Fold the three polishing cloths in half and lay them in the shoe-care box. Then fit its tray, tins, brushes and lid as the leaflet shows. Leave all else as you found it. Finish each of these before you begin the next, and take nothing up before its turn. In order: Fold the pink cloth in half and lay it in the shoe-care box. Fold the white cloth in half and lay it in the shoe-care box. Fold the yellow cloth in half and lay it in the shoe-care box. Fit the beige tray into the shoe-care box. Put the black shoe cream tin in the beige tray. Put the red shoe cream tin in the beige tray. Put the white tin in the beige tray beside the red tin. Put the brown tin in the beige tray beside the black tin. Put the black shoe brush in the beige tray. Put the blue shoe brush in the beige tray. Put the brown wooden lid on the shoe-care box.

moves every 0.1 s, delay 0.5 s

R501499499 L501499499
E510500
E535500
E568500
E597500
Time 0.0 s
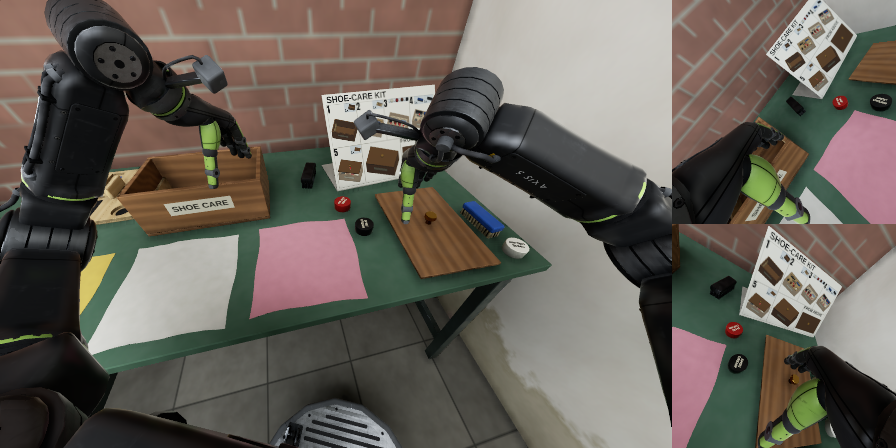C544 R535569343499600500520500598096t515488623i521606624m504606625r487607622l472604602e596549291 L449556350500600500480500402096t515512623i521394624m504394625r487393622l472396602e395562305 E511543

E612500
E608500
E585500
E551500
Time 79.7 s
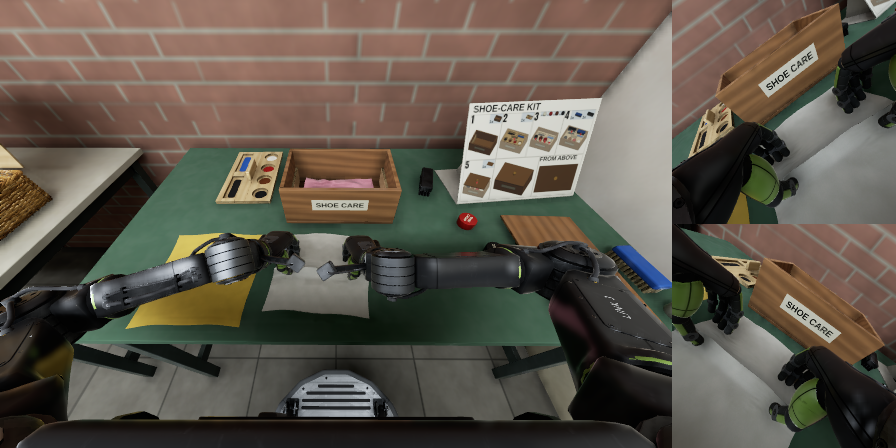C549 R508626324485599507489491599034t515522624i521571625m504571625r487571622l472573609e595584296 L472626326515599504483506402033t515477624i521429625m504429625r487428622l472427609e387589277 E500549

R501501500t501508499i500497500m500499500 L501499500t501492499i500503500m500502500
R501501501501500500500t501513497i500495499m500497499 L501499501t500497500i500504500m500504500l500503500
Rt502518495i500492498m500495499l501498500 L501500501501499499500
R500500501502500500500t501511497i500495499r500499500l501498500 L500499501t500499500i500501500m500501500r500503500l500502500
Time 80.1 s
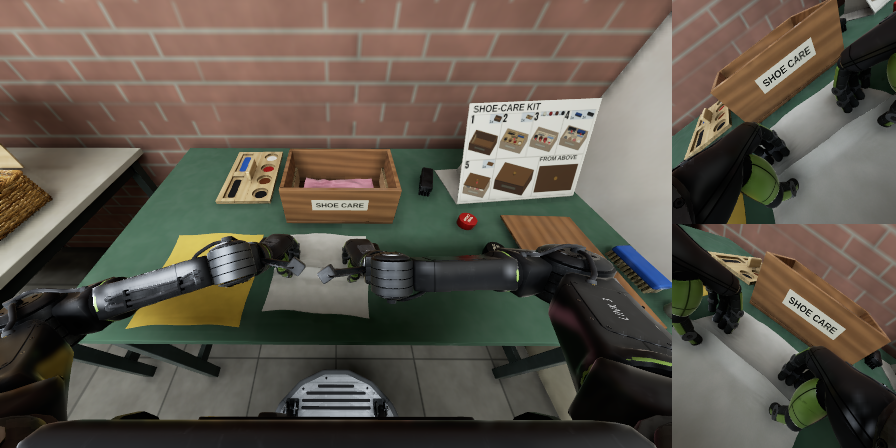C549 R508628324485599507489492599034t515522625i521571625m504571625r487572622l472573609e595585296 L472628326514599503482506402034t515477624i521428625m504429625r487428622l472426609e387590277 E500549

Rt499494502i500501501m500500501r500501500l500499500 L500499500501500500500t501491498i500503499m500501499l500503500
R500499500502501500500t499492504i500500502m500497501r500498500l500498500 L500499500502500500500t501484496i500506499m500503499
R500499500502501501500t499491503i500503501m500501501r500497500l500497500 L501499500t501485496i500507499m500504499r500501500l500502500
R500499499502500501500t500502500i500498500m500499500r500496500l500496500 L500499500501500500500r500502500l500502500
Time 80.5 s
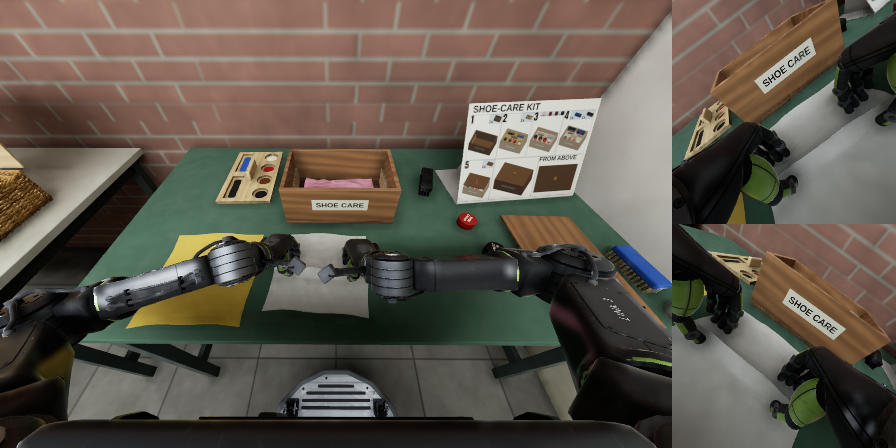C549 R509628325485599507489491599025t515529624i521568625m504570625r487566622l472569609e595585296 L472628327514599503482506402027t515473624i521431625m504430625r487432622l472430609e387590277 E500549

R501500499502500500500t500499500r500495500l500496500 L500499501502500500500t501495499i500504499m500503500r500503500l500503500
R501500500502500500500t501505499i500495499m500497499 Lt500497500i500503499m500503500r500503500l500503500
Rt501511497i500493498m500496499r500498500 Lm500503500r500503500l500503500
Rt501515496i499492498m500495499 Lt499512504i500494502m500498501
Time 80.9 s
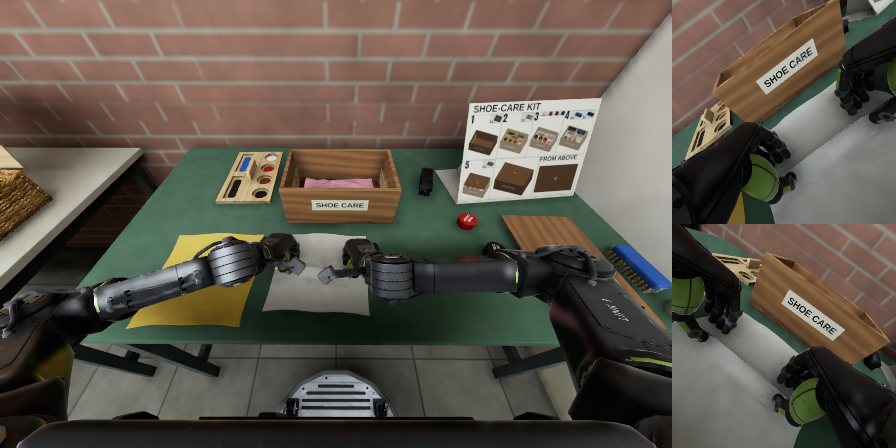C549 R508629325485598509489489599018t515533623i521565625m504567625r487566622l472567609e595586296 L472628327515599505483508402017t516466622i521435624m504433624r487435622l472433609e387591276 E500549

Rt499495502i500503501m500501501 Lt499506503i500497502m500499501r500502500l500502500
Rt500497501i500501501m500500501r500499500l500498500 Lt500498500i500502500m500501500
Rt499490503i500504502m500499501r500502500l500502500 Lt501488496i500507498m500504499
Rt499493502 Lt499507502i500500501m500501501r500498500l501498500
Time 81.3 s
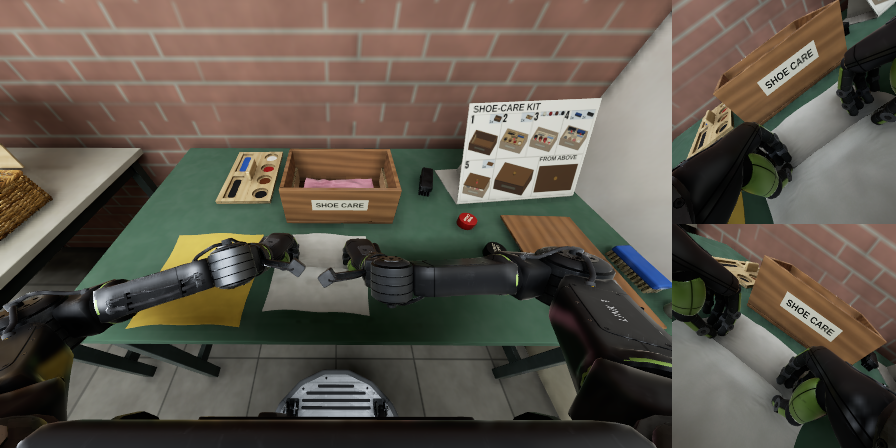C549 R508628326485598512489486598017t515533624i521563625m504566625r487560622l472562609e595586295 L472628328515599507483510402002t517456620i521441623m504437624r487438622l472436609e387591276 E500549

Lm500500501
Rt499494501r500501500 Ll500498500
hold
Rt499494501 Lt500504501
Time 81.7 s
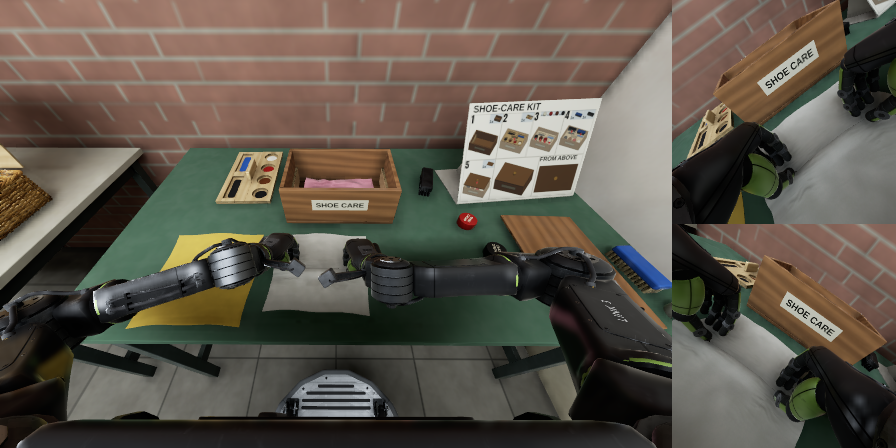C549 R509629326485598512489486598009t516538623i521561625m504563625r487559622l472562609e595586295 L472628328515599507483510402008t516461623i521439625m504437625r487440622l472438609e387591276 E500549

Rt499494502
Rt499492502i500501500m500501500r500501500l500501500 Lt500505501
R500497499t499490502m500502500r500502500l500502500 L501497499501500500500t500507501i500498500m500498500r500498500l500498500
R500492498t499491501i500500499m500501500r500501500l500501500 L501493499502500500500t500506501i501500500m500499500r500499500l500499500
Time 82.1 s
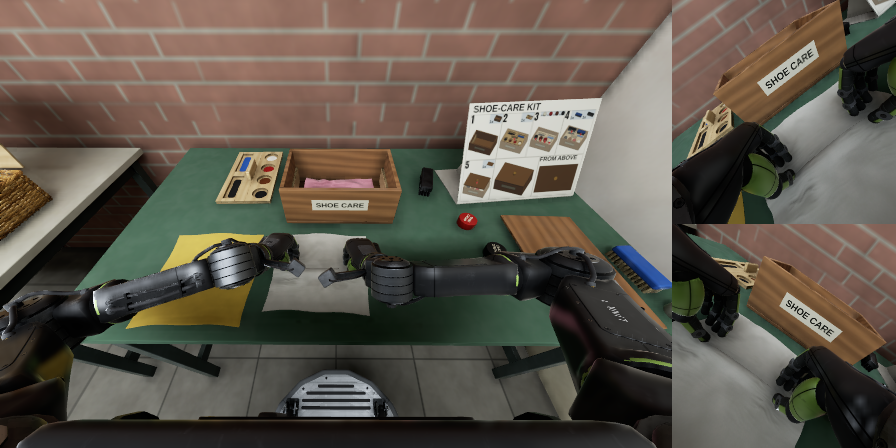C549 R509628326485598512489486598011t515535624i521562626m504561625r487561622l472564609e595586295 L472628328515599507483510402011t515465624i521439626m504439625r487439622l473437609e387591276 E500549

R500488498499500500500t500489500i500504500m500504500r500504500l500504500 L500489498t500509500i500495500m500495500r500495500l500495500
R500487498498500500500t501501499i500501500m500501500r500501500l500501500 L500488497500500500500t500501500i500499500m500499500r500499500l500499500
R500490494497499499500t501493499i500512500m500512500r500511500l500512500 L500490492498500500500t500509500i500488500m500488500r500490500l500489500
R500493488495499499500t500496500i500510500m500510500r500508500l500508500 L501493486496500500500t500506500i500490500m500490500r500493500l500491500
R500497484495499499500t500491500i500512500m500512500r500511500l501511500 L500497483496500501500t500509500i500489500m500489500r500489499l501489500
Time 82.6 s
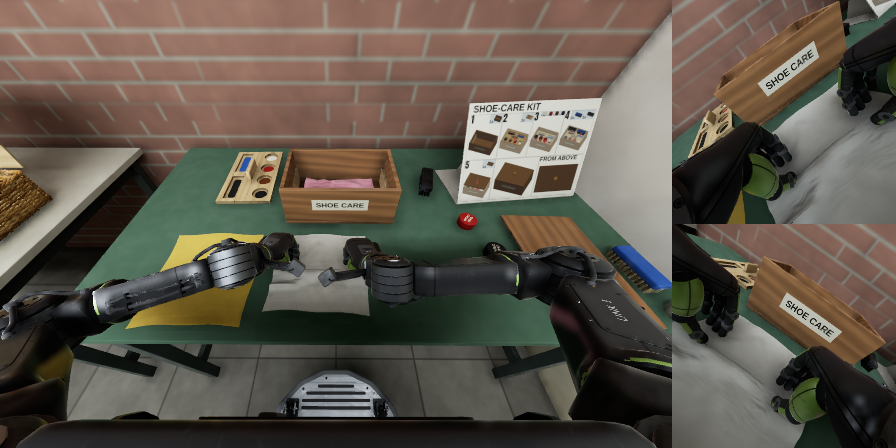C549 R509628326485598512489486598019t515529625i521563626m504562625r487563622l472565609e595586295 L472627328515599508483510402017t515470625i521438626m504438625r487438622l472435609e387591276 E500549

R500501484497500500500t500487500i500513500m500513500r500513500l501513500 L500501483497501501500t500513500i500487500m500487500r500485499l501488500
R500506488498500500500r500512500 L500506487
R500510494i500507500l500506500 L500510494
R500510499l500502500 L501510499l500497500
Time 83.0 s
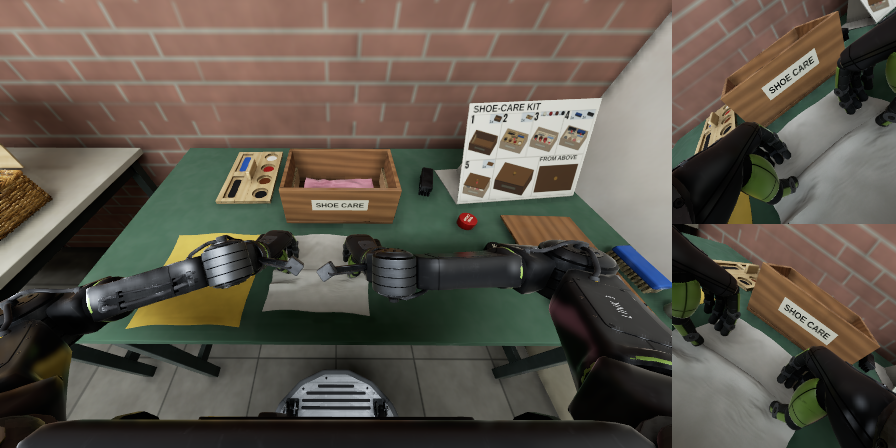C549 R508623324485599508489490599032t515523624i521569626m504570626r487569622l472572609e595584297 L472623325515599507483509402031t515477625i521431626m504430625r487431622l472428610e387590276 E500549

R500509500 L501508500
R501506499 L501505499
Rt500499500i500501500m500502500r500501500 Lt500502500i500498500m500498500r500498500l500499500
Rt500497500i500503500m500503500r500503500l500502500 Lt500503500i500497500m500497500r500497500l500498499
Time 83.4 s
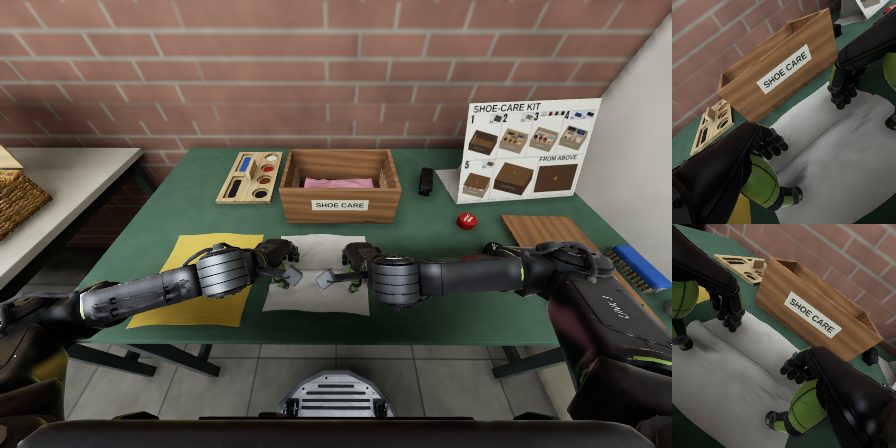C549 R508625318486599504488495599059t515510625i521584626m504584626r487584622l473587609e595584297 L472625319515599503482505402058t515490625i521416626m504416625r487416621l473414610e386590275 E500549

Rt500498500i500501500m500501500r500501500l500501500 L500501498
Rt500493500i500504500m500504500r500504500l500503499 Lt500508499i500496500m500496500r500496500l500496499
R500500498t499495500i500501500m500501500r500501500l500501500 L500501497499500500500t500507499i500498500m500498500r500499500l499496499
R500500498500500500500t499489500i500505500m500506500r500506500l500504498 Lt500512499i500495500m500495500r500496500l499493498
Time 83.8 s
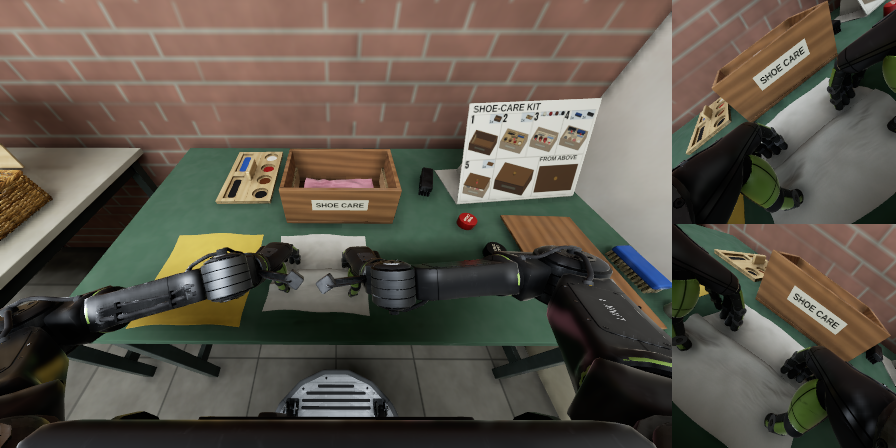C549 R508628318486599504488495599062t515508624i521585626m504585625r487585622l473588609e595586296 L472628320515599503482505402061t515491625i521415626m504415625r487414621l473412610e386591274 E500549

R500500497t499492500i500501500m500501500r500502500l500502499 L500501497t501509499i500499500m500499500r500499500l500497499
Rt500487499i500506500m500506500r500506500l500506498 L500500497t501513499i500495500m500495500r500494500l500495498
Ri500504500m500504500l500502499 L500500496t500509499i500498500m500498500r500498500l500498499
R500500498499500500500t500488498i500506500m500506500r500506500l500505498 Lt500512499i500494500m500494500r500494500l500495498
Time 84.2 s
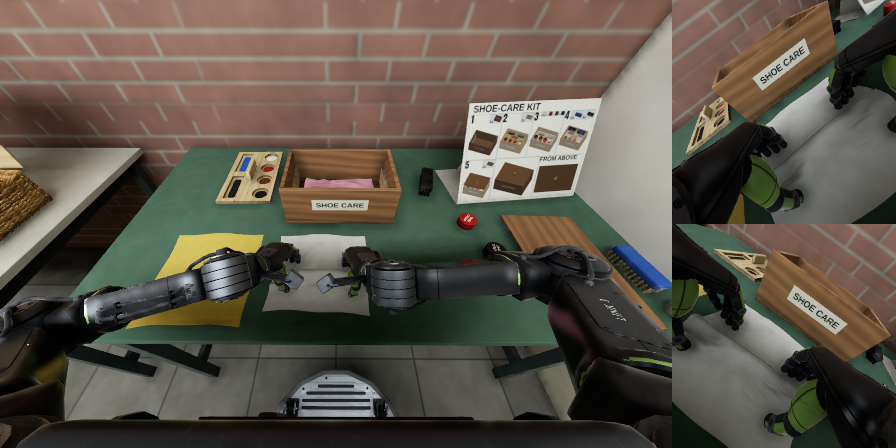C549 R508628318486599503488495599066t516507625i521588626m504588625r487589622l473590609e595586296 L472628319515599502482505402066t515493625i521411626m504411625r487410621l473411609e386591274 E500549

Rm500504500 L501500498t500507499i500497500m500497500r501497500
R500499499t500492498i500505500m500505500r500505500l500504498 L501500498t500508498i500494499m500494500r501494500l500495498
Rt500501501l500503499 L500500498r500496500l500497498
R501499498i500504500m500505500r500505500l500504498 L500500497t500505498i500495499m500494499r500495500l500496498
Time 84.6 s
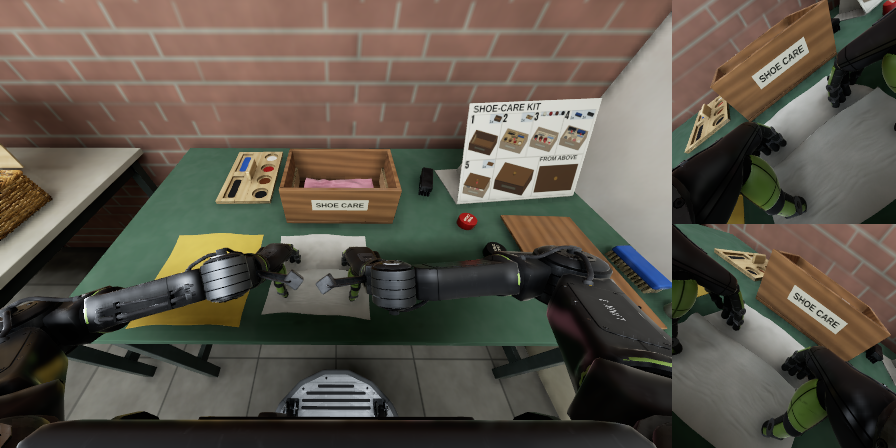C549 R508628318486599503488495599080t515498625i521593626m504593626r487594622l472595607e595586296 L472628319515599501482504402082t516504624i521407626m504407626r487406621l472406607e386591274 E500549

Rt500505502m500503500r500503500 Lt500501500i500498500m500498500r500498500l500498499
Rt500499500i500504499m500505500r500505500l500503498 L500499498499500501500t500503499i500496500m500495500r500495500l499495497
R500499499t500499500 L500499498t500501499
L501499499500500500500t500499500
